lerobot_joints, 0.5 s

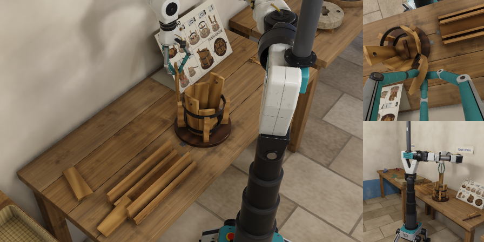R joints 80 69 -78 115 -89 99 -151, 385 -288 330, -9 -2 -100, 96 28 -9, 7, tips 0 -16 199, 6 4 197, -5 5 197. Torso joints 523. Base. Camera 123 1075 1459, 12 -69 -71, -99 -17 0
{"j1.pos": 80.4, "j2.pos": 69.3, "j3.pos": -77.6, "j4.pos": 115.1, "j5.pos": -89.1, "j6.pos": 99.2, "j7.pos": -150.6, "grip.pos": 4, "thumb_x.pos": 0.0, "thumb_y.pos": -16.4, "thumb_z.pos": 199.2, "index_x.pos": 6.0, "index_y.pos": 3.9, "index_z.pos": 197.1, "middle_x.pos": -5.1, "middle_y.pos": 4.6, "middle_z.pos": 196.9, "t1.pos": 523.3, "forward.pos": 0.0, "left.pos": 0.0, "turn_left.pos": 0.0}

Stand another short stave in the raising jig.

{"j1.pos": 80.6, "j2.pos": 69.8, "j3.pos": -77.5, "j4.pos": 115.0, "j5.pos": -88.9, "j6.pos": 100.2, "j7.pos": -155.6, "grip.pos": 4, "thumb_x.pos": -1.0, "thumb_y.pos": 6.6, "thumb_z.pos": 191.0, "index_x.pos": 4.0, "index_y.pos": -9.1, "index_z.pos": 194.1, "middle_x.pos": 1.9, "middle_y.pos": -13.4, "middle_z.pos": 189.9, "t1.pos": 523.3, "forward.pos": 0.0, "left.pos": 0.0, "turn_left.pos": 0.0}
